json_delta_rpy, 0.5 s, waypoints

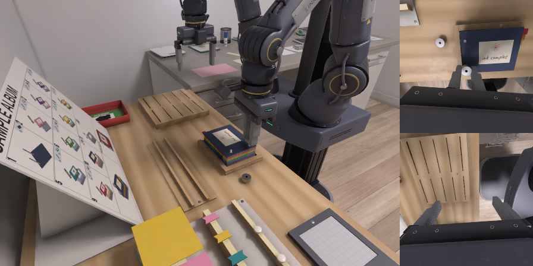R 374 -120 167, 0 0 -100, -100 -1 0, 110. L 393 212 73, -1 0 -100, -14 -99 0, 20. Base. Camera 722 581 413, -37 -74 -56, -89 46 -2

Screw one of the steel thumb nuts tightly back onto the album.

{"right": {"position": {"x": 0.0, "y": -0.1, "z": 0.3}}, "left": {"position": {"x": 0.1, "y": -0.4, "z": -9.3}, "grip": 0.10}, "base": {"forward": -0.1, "left": 0.0, "turn_left": 0.0}}
